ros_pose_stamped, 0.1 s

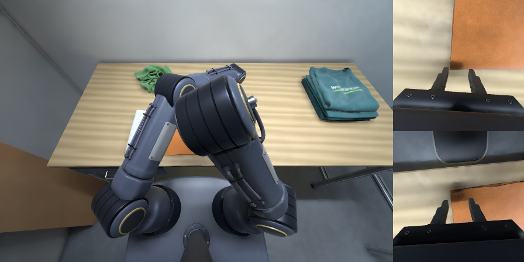R 319 -124 862, 0 12 -99, -1 99 12, 43. L 534 -126 863, 0 12 -99, 0 99 12, 43. Base. Head 0 60. Camera 39 0 1496, 49 0 -87, 0 -100 0
right_pose: {position: {x: 0.3187, y: -0.1243, z: 0.8620}, orientation: {x: -0.004, y: 0.998, z: 0.062, w: 0.001}}
right_gripper: {position: 0.0432}
left_pose: {position: {x: 0.5338, y: -0.1265, z: 0.8627}, orientation: {x: 0.002, y: -0.998, z: -0.062, w: 0.001}}
left_gripper: {position: 0.0427}
base: {forward: 0.0000, left: 0.0000, turn_left: 0.000}
head: {pan: 0.001, tilt: 1.051}

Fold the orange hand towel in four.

right_pose: {position: {x: 0.3191, y: -0.1245, z: 0.8597}, orientation: {x: -0.001, y: 0.998, z: 0.063, w: 0.001}}
left_pose: {position: {x: 0.5337, y: -0.1262, z: 0.8602}, orientation: {x: 0.002, y: -0.998, z: -0.062, w: 0.001}}
base: {forward: 0.0001, left: 0.0000, turn_left: 0.000}
